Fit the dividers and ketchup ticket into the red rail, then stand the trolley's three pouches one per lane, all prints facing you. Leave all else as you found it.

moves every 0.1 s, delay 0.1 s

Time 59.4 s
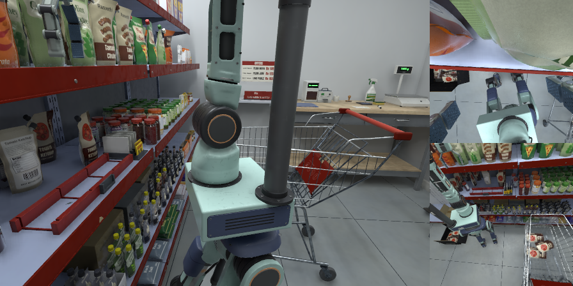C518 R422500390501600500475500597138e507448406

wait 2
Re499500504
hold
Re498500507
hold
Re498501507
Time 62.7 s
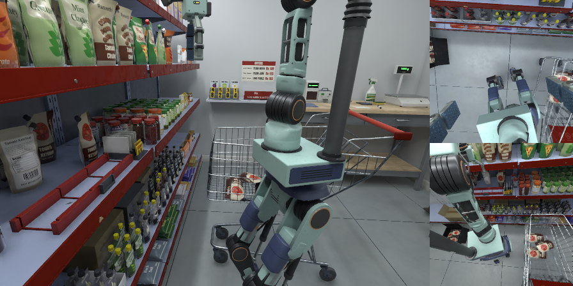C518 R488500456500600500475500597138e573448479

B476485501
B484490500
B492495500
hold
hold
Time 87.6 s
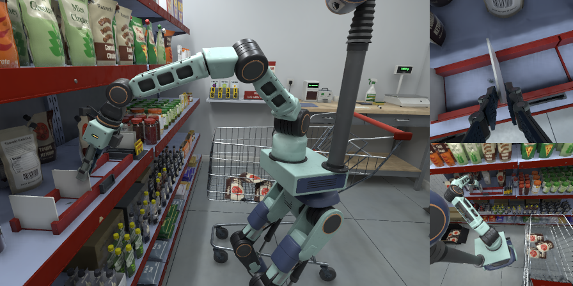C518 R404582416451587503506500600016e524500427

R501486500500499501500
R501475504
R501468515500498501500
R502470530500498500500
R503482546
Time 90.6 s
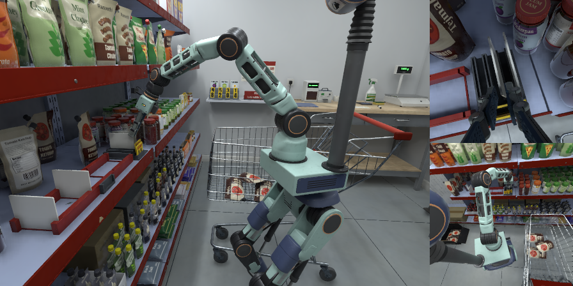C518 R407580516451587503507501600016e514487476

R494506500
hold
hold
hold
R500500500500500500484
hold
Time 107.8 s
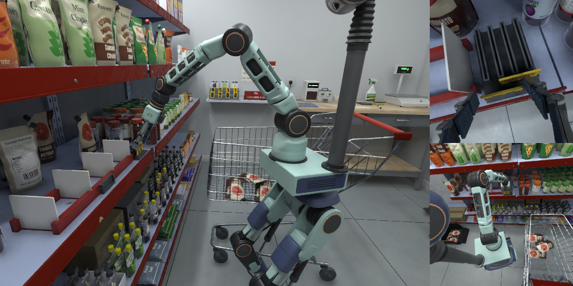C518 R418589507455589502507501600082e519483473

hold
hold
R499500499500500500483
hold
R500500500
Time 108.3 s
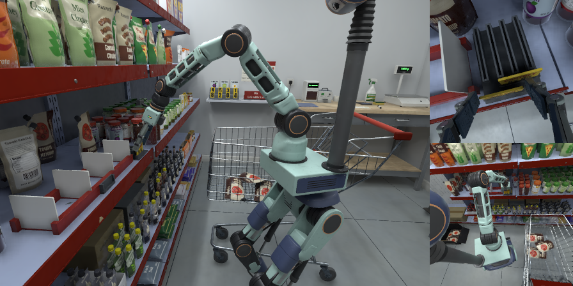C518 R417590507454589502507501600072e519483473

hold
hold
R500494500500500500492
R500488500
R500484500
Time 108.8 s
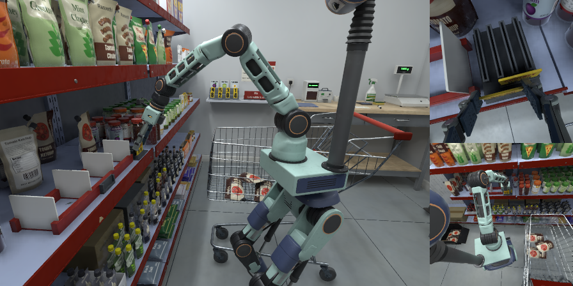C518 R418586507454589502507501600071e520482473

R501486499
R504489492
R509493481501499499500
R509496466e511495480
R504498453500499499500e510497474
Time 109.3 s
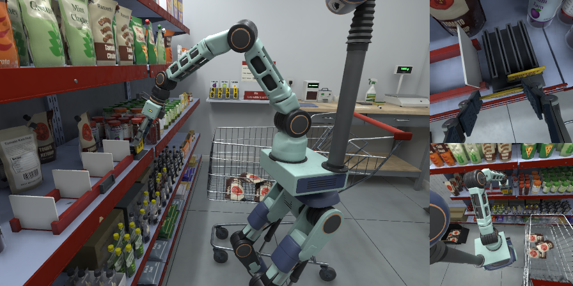C518 R420582499455589503506500600071e525479468

R500499444500500499500
R497499440500501500500
R496498438500501501500
R496498437
R496498437499501502500
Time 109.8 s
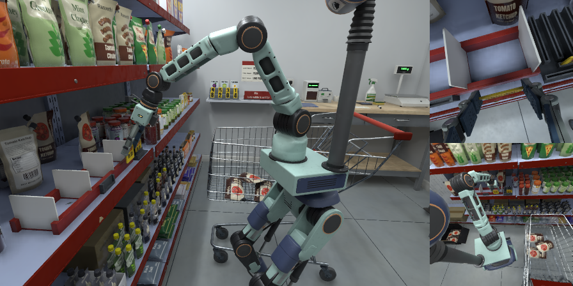C518 R419581465455589503507500600071e529480451

R495498439499501503500
R493498444500500503500e505513469
R491500452500500502500e502515472
R491502464500500502500
R492503476500499502500
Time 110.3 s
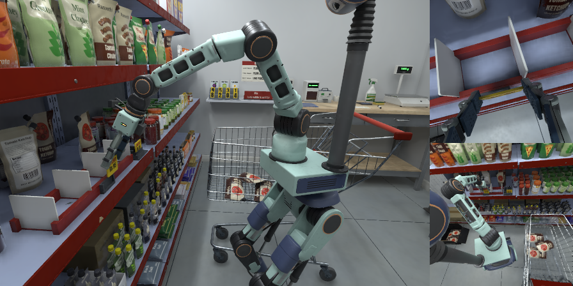C518 R414581436451587504508499600071e531487435

R494502488
hold
hold
hold
hold
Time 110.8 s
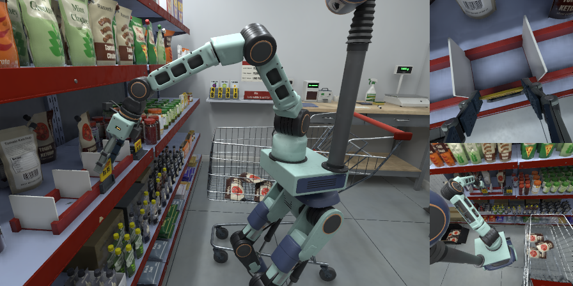C518 R413581434450586504507500600071e530489434

hold
R501502500500500501500
R501504501500500502500
R500505500500500502500
R500505500
R500505500
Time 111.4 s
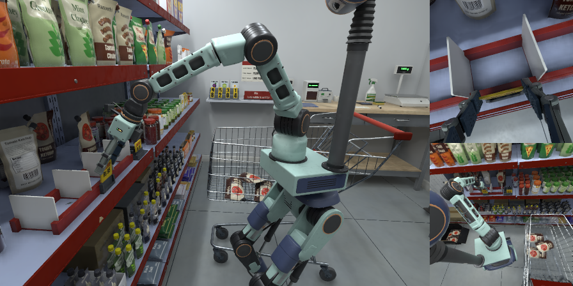C518 R413583434448585503507500600071e531488434

R500500500
hold
hold
hold
hold
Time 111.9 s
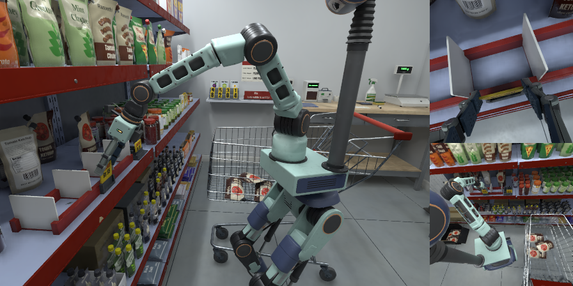C518 R413583434448585503507500600071e530488434

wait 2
R500499500501500499500
R500498500501500498500
R499498500500500497500
R499499501500500496500
R499502501
R500504499
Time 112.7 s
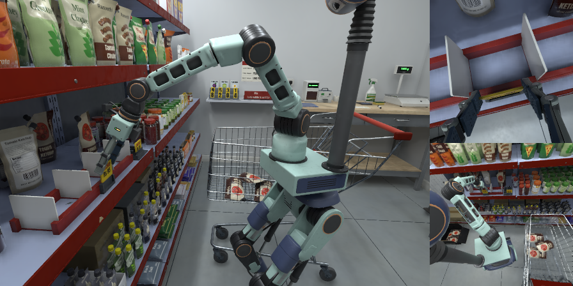C518 R412582435452588504507499600071e528490434

R500505499
R500505500
R500505501
R500506501
R500506500
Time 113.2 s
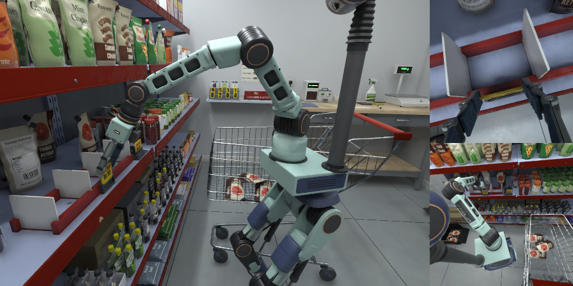C518 R412586435452588504507499600071e528491434

R500506500
R500505500
R500505500
R500505500
R500505500
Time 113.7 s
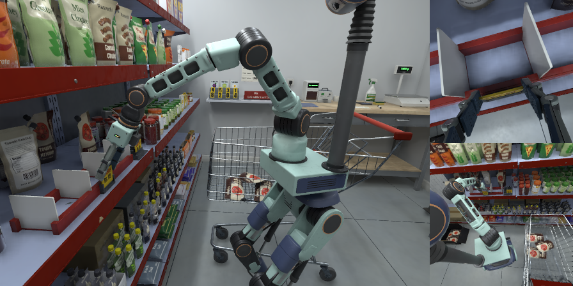C518 R412588435452588504507499600071e527492433

R500506500
R500506500
hold
R500500500
hold
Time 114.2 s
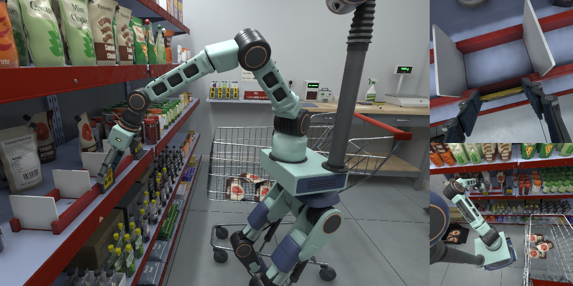C518 R412590435452588504507499600071e526492433

hold
hold
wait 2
R500500500500500500513
hold
hold
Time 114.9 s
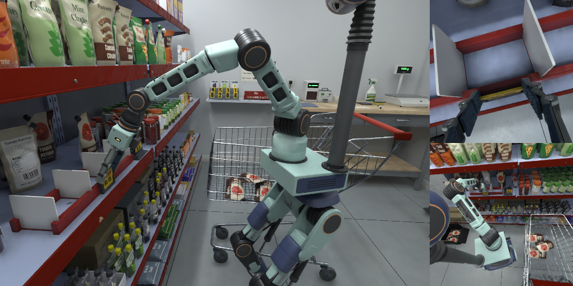C518 R412590435452588504507499600077e526492433

hold
R502500500500500499500
R512500501500501497500
R524500505500501495500
R535501513501503493500
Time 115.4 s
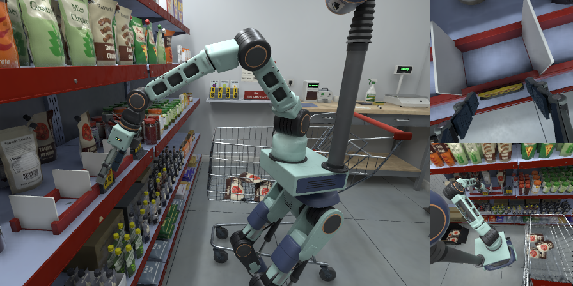C518 R416590435455589504508499600084e529490434

R542502523501505492500
R544502534500507491500
R544502544499510490500
R541502549498511490500
R538502550498511491500e508487518
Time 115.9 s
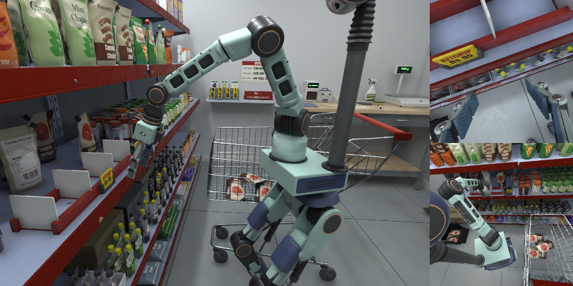C518 R439591452470595508520498598084e537480441

R537502552498512492500e507489517
R536502551497513493500e505489519
R537501551497513493500
R538501550497513493500
R539501550497513493500
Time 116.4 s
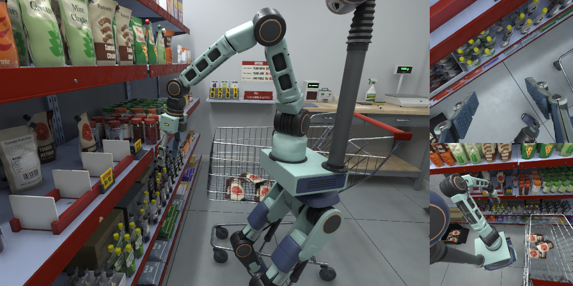C518 R462592482486599507544500590084e541473453

R538500549497513494500
R539500548497513494500
R540500549497514495500
R540499548497514496500e503496516
R540499547497514496500e501497515
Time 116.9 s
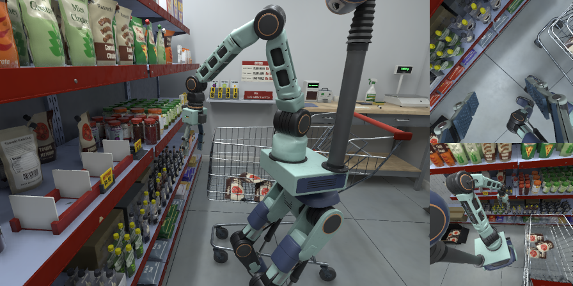C518 R482591506495600503564501577084e545469465

R540498546498514496500
R540498547498515497500
R541497547498515498500
R541497546498515498500
R541496546499515498500
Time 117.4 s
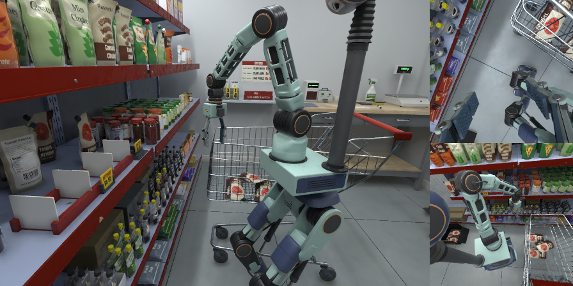C518 R508590534500600497584502554084e545468475

R542496545499515498500
R543495545500516499500e488505518
R543494544501516499500
R544494543501516499500
R545494543501515499500
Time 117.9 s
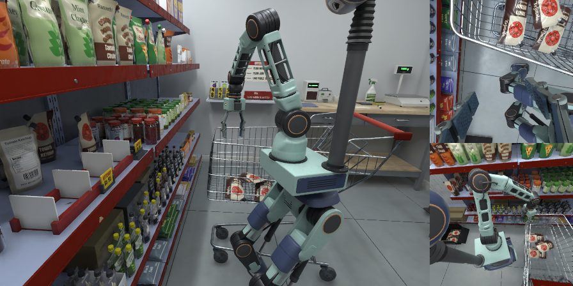C518 R530587556500600496596502529084e540470487

R545493542502516499500
R544492541502516500500
R541492536502514500500
R534494530502511499500
R525495522502508499500e495508516
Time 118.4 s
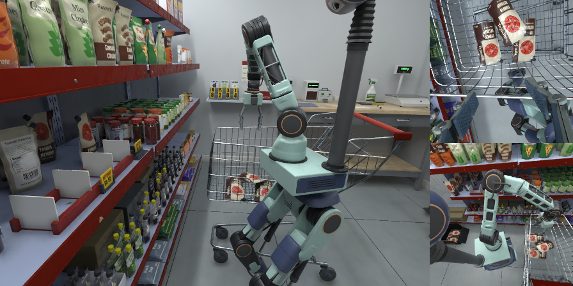C518 R554583577499600498600502502084e539474503

R516497515502506499500e496506511
R508499507
R503499503501501499500
R500500500
hold
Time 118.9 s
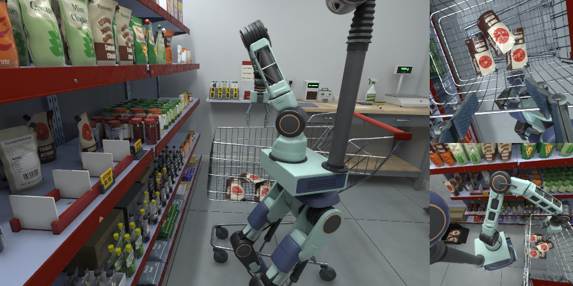C518 R560582583500600500600500494084e538476506

hold
hold
R494508504499500500540
R488517509498500500540
R482527513497500500540
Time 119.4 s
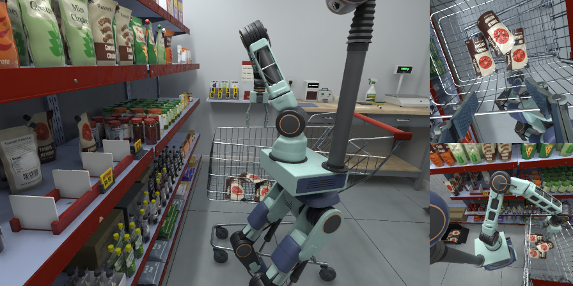C518 R558585584500600499600500494088e535479509

R478533516496500500540
R473539519495500500533
R470545521495500501500
R471549520495500501500e481542535
R474552518496499501500
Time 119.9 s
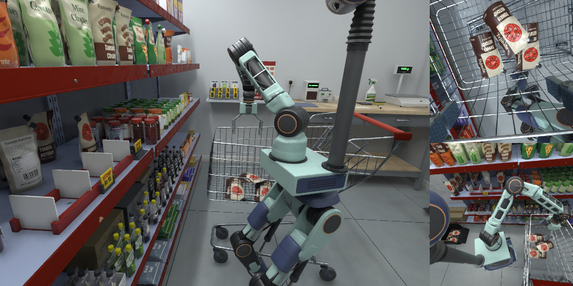C518 R545606593499599489600500494138e525497528

R477555514497499500500
R482558511498500500500
R487559506499500501500
R492561502499500501500e494539518
R496559499e494538514
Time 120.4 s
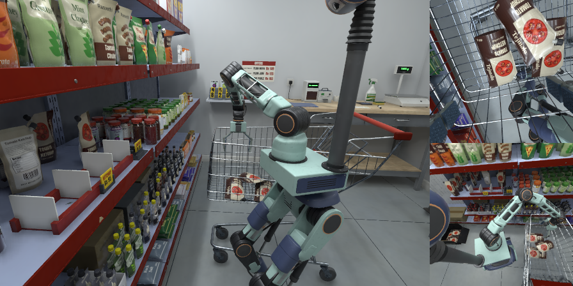C518 R535638599499598482600500495138e520521542

R498557497
R500549496
R500540497
R499530498
R500520498
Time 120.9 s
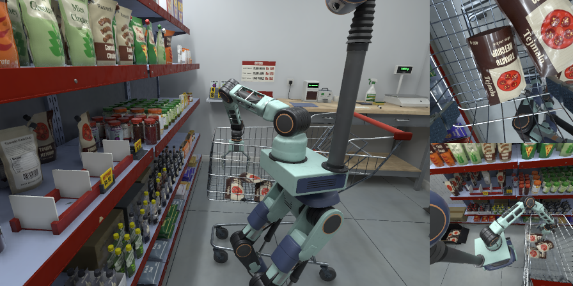C518 R534666597499598481600500495138e520537547

R500510499
hold
hold
hold
R499511497
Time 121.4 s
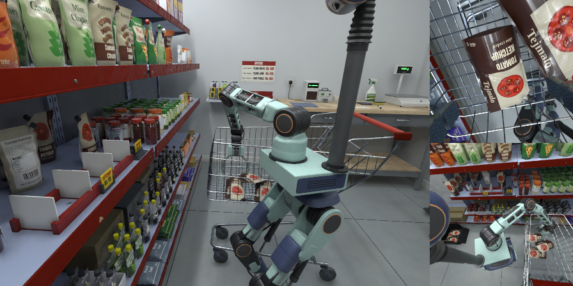C518 R534669597499598482600500495138e520538548

R499524493
R499534491
R498537491501500500500
R499540491e498527500
R499538492
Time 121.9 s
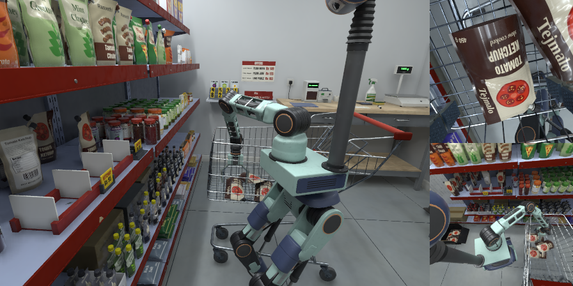C518 R533687592499598482600500495138e520550549

R500531494
R500521497
R500511498
hold
hold
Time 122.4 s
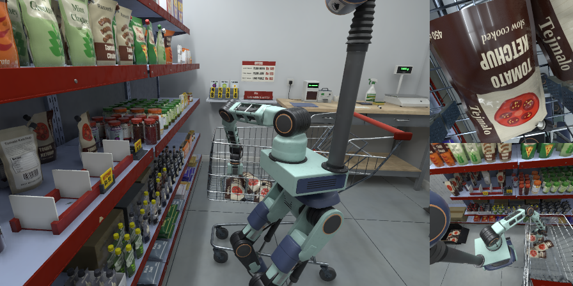C518 R533697590499598483600500495138e521558550

hold
R500500500
R500500500500500500460
R500498500500500500460
R500495501500500500460
R500494501500500500460
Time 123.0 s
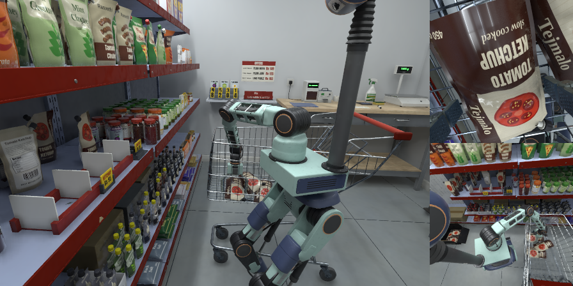C518 R533696590499598483600500495120e521557550

R499495501500500500490
R500496501500500500490
R500497501500500500490
R500498501500500500490
R500499500500500500490
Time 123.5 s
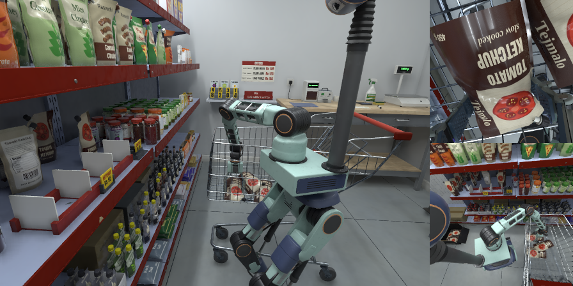C518 R533694591499598483600500495086e521555550

R500500500500500500490
R500500500500500500490
R499500500500500500490
R499500500500500500490
R499501500500500500490
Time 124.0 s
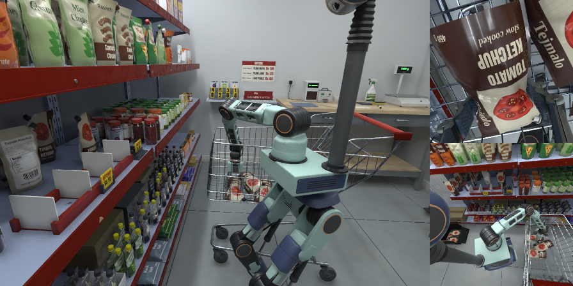C518 R534693591499598483600500495075e520555549

R499501500500500501490
R499501500500500501490
R499502500500500501490
R499503500500500501490
R500503500500500501490
